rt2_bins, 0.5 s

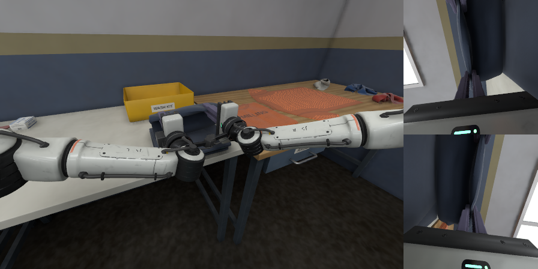R 711 -114 153, 96 29 0, 0 0 100, 9. L 651 52 152, 96 28 0, 0 0 -100, 9. Base. Head -9 32. Camera 159 -13 374, 84 -13 -52, -15 -99 0

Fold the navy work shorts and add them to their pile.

0 108 122 98 127 132 129 245 108 123 98 127 132 128 244 128 128 128 128 128
